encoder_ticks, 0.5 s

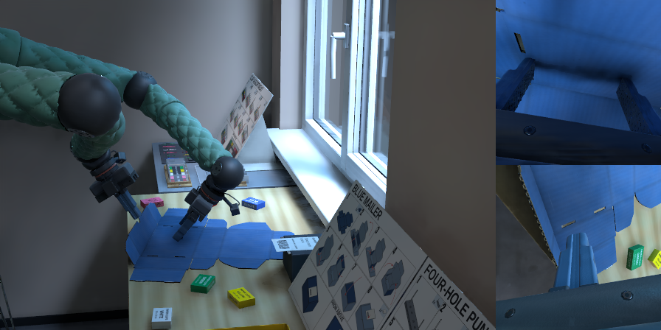R joints 90 29 -121 132 39 -82 31, 581 -42 111, 53 -5 -85, 84 -9 53, 0. L joints 69 28 -94 84 102 -99 52, 686 79 18, -61 7 -79, -11 -99 0, 90. Torso joints 719. Base. Camera 834 -1845 798, 2 95 -30, 100 -2 0
3077,2381,676,3544,2488,1114,2397,0,2832,2362,983,3007,3204,927,2634,90,719,0,0,2048

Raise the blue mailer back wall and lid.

3118,2431,697,3392,2660,1274,2190,0,2839,2414,962,3138,3027,1075,2707,90,721,0,0,2048
